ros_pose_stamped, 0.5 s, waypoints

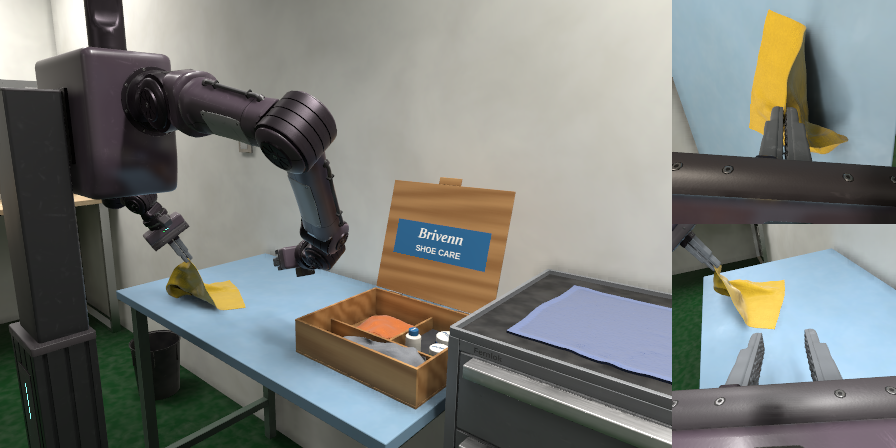R 360 -174 192, 26 90 -35, 96 -28 0, 39. L 286 177 148, 51 -12 -85, -83 21 -52, 2. Base. Camera -363 -1035 523, 71 68 -21, 69 -72 0
right_pose: {position: {x: 0.3599, y: -0.1737, z: 0.1924}, orientation: {x: -0.656, y: -0.493, z: -0.457, w: 0.344}}
right_gripper: {position: 0.0395}
left_pose: {position: {x: 0.2856, y: 0.1766, z: 0.1482}, orientation: {x: -0.593, y: 0.759, z: -0.211, w: 0.168}}
left_gripper: {position: 0.0019}
base: {forward: 0.0000, left: 0.0000, turn_left: 0.000}

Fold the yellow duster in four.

right_pose: {position: {x: 0.3596, y: -0.1737, z: 0.1925}, orientation: {x: -0.656, y: -0.493, z: -0.457, w: 0.344}}
left_pose: {position: {x: 0.3083, y: 0.1618, z: 0.1805}, orientation: {x: -0.571, y: 0.784, z: -0.194, w: 0.144}}
left_gripper: {position: 0.0000}
base: {forward: -0.0001, left: 0.0000, turn_left: 0.000}
